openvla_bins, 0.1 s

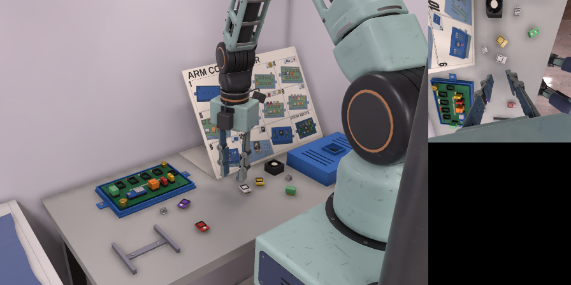R 47 66 1026, 1 89 46, 84 24 -48, 37. Base. Camera 598, -1 -89 -45

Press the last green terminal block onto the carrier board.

150 127 129 129 121 127 68 128 128 128
